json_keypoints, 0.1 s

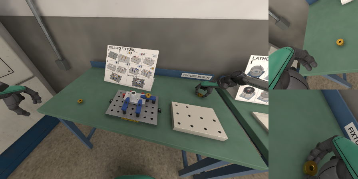R 586 -501 19, -1 -1 -100, 87 50 -1, 27, tips 15 25 125, 24 66 126, 6 68 126, -10 40 66, -21 39 59. L 378 421 171, 0 0 -100, -98 -18 0, 50, tips 15 -15 125, 23 -79 126, 6 -79 125, -10 -40 66, -21 -39 60. Base. Head -2 35. Camera 130 -2 473, 75 -2 -66, -3 -100 0
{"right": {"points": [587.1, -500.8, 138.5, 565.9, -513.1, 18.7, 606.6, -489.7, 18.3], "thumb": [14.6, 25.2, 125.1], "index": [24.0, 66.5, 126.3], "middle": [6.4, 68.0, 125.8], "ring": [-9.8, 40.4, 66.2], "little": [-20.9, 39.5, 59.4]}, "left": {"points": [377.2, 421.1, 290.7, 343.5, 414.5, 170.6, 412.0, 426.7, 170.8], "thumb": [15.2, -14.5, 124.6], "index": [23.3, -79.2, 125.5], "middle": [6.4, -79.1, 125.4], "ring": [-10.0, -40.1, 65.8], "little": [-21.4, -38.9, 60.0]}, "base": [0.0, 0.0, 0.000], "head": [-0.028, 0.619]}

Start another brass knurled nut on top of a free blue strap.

{"right": {"points": [586.9, -500.9, 138.3, 573.3, -508.9, 18.4, 598.9, -494.2, 18.1], "thumb": [17.6, 52.2, 116.1], "index": [22.0, 54.5, 122.3], "middle": [5.4, 56.0, 120.8], "ring": [-9.8, 40.4, 63.2], "little": [-20.9, 39.5, 57.4]}, "left": {"points": [377.0, 421.2, 290.6, 343.3, 414.6, 170.5, 411.8, 426.8, 170.7], "thumb": [15.3, -14.4, 124.5], "index": [23.3, -79.4, 125.6], "middle": [6.3, -79.9, 125.8], "ring": [-10.0, -40.2, 65.9], "little": [-21.2, -38.9, 60.0]}}
